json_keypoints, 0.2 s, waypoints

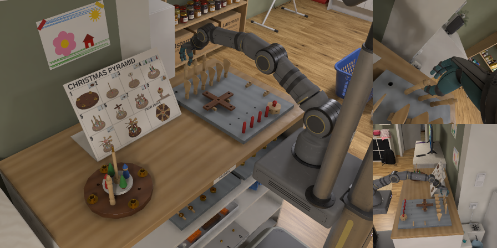R 729 -26 156, 9 -2 -100, 98 -17 9, 30, tips 12 18 105, 20 61 106, 5 60 105. Base. Camera -308 984 971, 56 -54 -63, -69 -72 1
{"arm": {"points": [719.1, -24.1, 275.3, 704.8, -21.7, 153.6, 753.9, -30.1, 157.9], "thumb": [12.2, 17.9, 104.8], "index": [20.2, 61.0, 105.5], "middle": [4.8, 60.1, 104.9]}, "base": [0.0, 0.0, 0.000]}

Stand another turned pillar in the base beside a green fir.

{"arm": {"points": [719.4, -22.1, 249.8, 704.9, -19.8, 128.1, 754.1, -28.2, 132.4], "thumb": [12.3, 18.0, 104.8], "index": [20.1, 61.1, 105.5], "middle": [4.7, 60.2, 104.9]}, "base": [0.0, -0.2, 0.000]}
